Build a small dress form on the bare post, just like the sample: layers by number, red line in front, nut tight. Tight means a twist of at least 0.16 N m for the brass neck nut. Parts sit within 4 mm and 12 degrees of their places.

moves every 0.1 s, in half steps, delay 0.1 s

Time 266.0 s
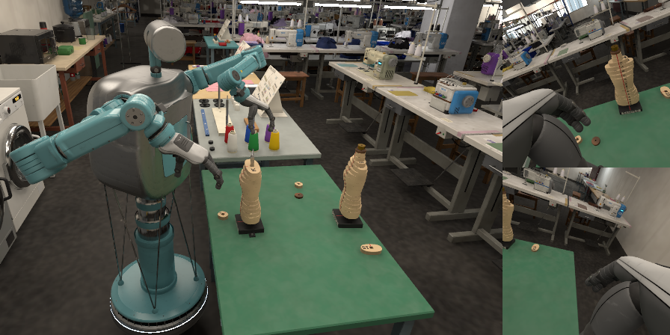C528 R471614448509595529595500470096t515489623i521603625m504604625e379602439 L518625574516595473414500449064t515492625i521413626m504413625e504573644

L558482586502466500500e474484563
L541506592502468500500e480506562
L520532595502468500500e487528559
L502552593500468500500e487534559
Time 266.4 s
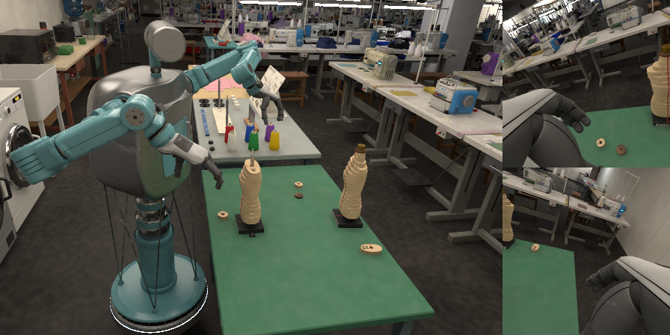C528 R471614448509595529595500470096t515489623i521603625m504604625e379602439 L527625592521595478429500430062t516492625i521414626m504414625e499574657

L489562587500468498500
L482562576500468498500
L480558564502472500500
L482548550502478500500
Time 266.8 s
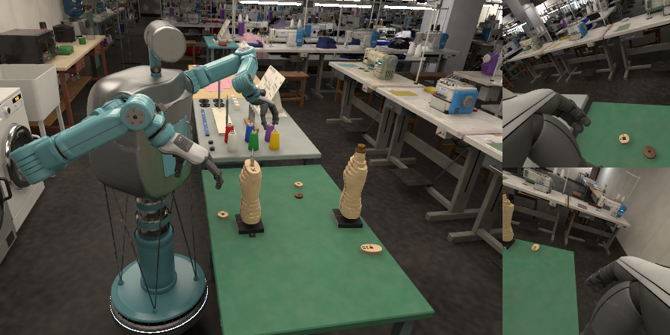C528 R471614448509595529595500470096t515489623i521603625m504604625e379602439 L525638609526595483446500416062t516492625i521414626m504414625e497582667

L485536540502484500500
L489524527500488500500
L495512511
hold
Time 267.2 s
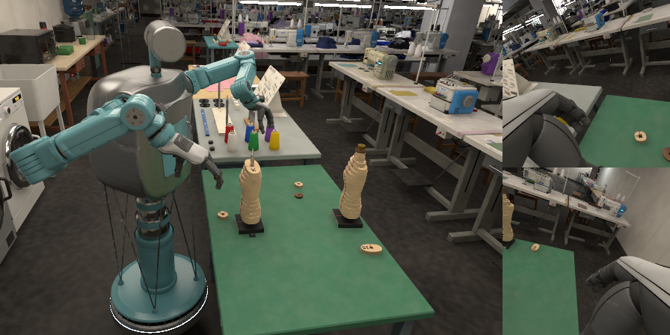C528 R471614448509595529595500470096t515489623i521603625m504604625e379602439 L522643615528595485453500412062t516492625i521414626m504414625e496585670

hold
hold
B500499500
B504497495
L500500500 B512492487
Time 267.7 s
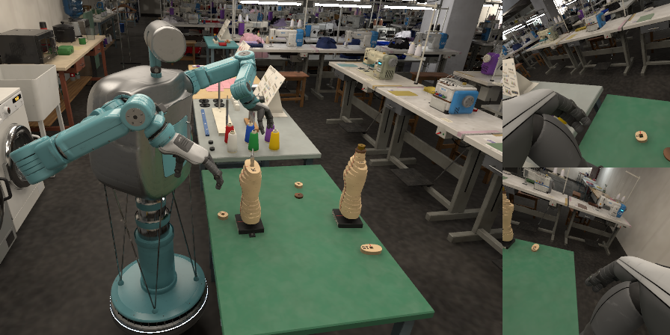C528 R471614448509595529595500470096t515489623i521603625m504604625e378602439 L522643615528595485453500412062t516492625i521414626m504414625e497585668

B521485477
B529479468
B536474459
B542470452
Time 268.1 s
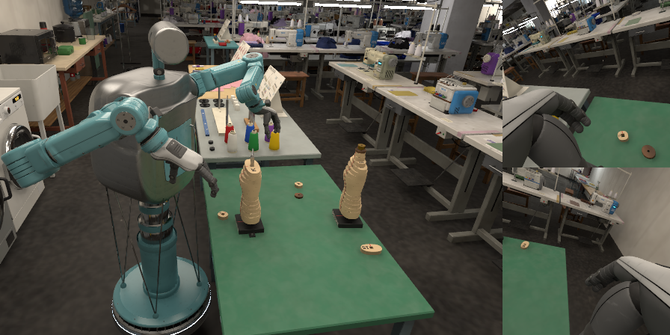C528 R468614433512595528593500463096t515489623i521603625m504604625e374602430 L532643595527595483446500416062t516492625i521414626m504414625e514585648

B546466447
B550462443
B552460440
B554460438
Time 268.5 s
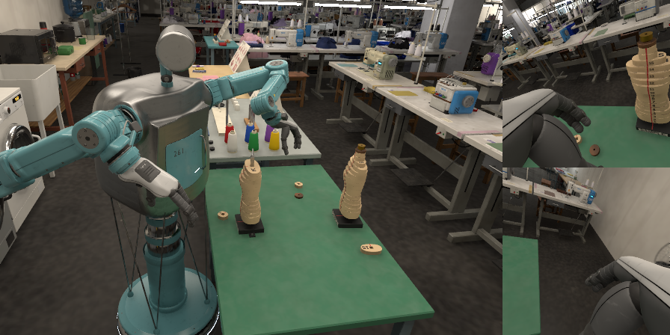C528 R458614402516595526585500448096t515489623i521603625m504604625e365602414 L549643552523595479433500426062t516492625i521414626m504414625e539585605

B553460439
B552461441
B549463444
B545466448
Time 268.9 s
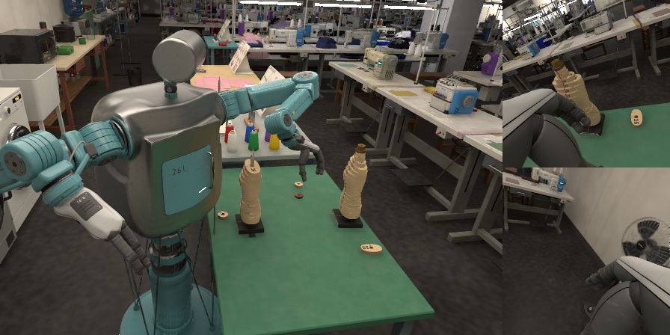C528 R442614370521595523574500433096t515489623i521603625m504604625e352602400 L558643501519595475421500439062t516492625i521414626m504414625e558585556

B539470454
L500498502500500500500 B533476461
B527481470
B519487479
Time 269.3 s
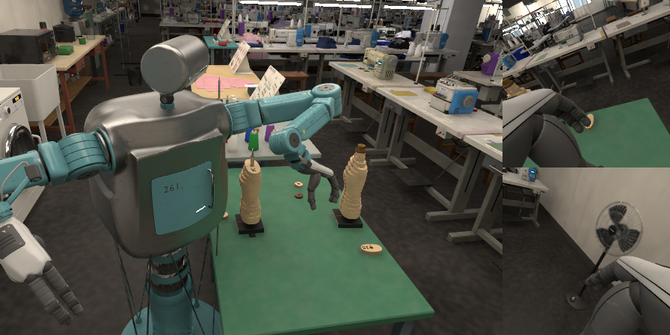C528 R426614350524595520565500424096t515489623i521603625m504604625e342602392 L558643464516595473413500450062t516492625i521414626m504414625e566585521

B510493488
hold
L499500506
hold
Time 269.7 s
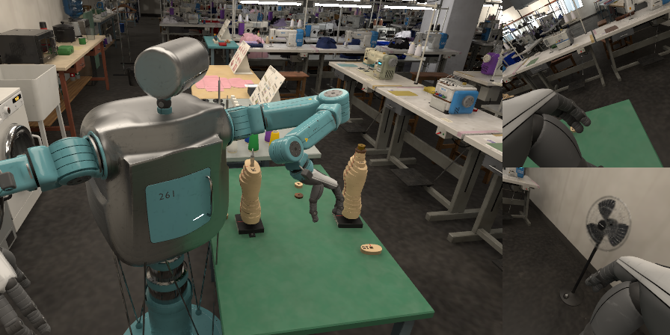C528 R422614346524595519562500422096t515489623i521603625m504604625e341602391 L558643456515595473412500453062t516492625i521414626m504414625e566585516

hold
hold
hold
hold
